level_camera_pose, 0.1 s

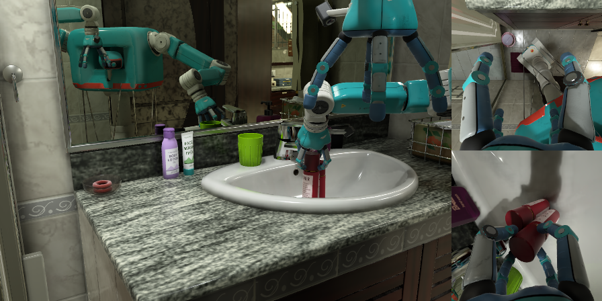R 233 304 1069, 6 86 50, -77 36 -53, 44, tips 0 -27 122, 31 0 123, 0 30 123, -26 0 122. L 174 65 480, 0 100 0, 27 0 96, 126, tips 0 73 123, 73 0 123, 0 -73 123, -73 0 123. Camera 1315, 0 25 97, 100 1 0
R558576517506586550423536447044t500500500i500500500m500500500r500500500 L544516370500600500527500596126t500500500i500500500m500500500r500500500

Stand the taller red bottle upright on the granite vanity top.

R558576517506586550423536447027t500513495i476500490m500476490r519500492
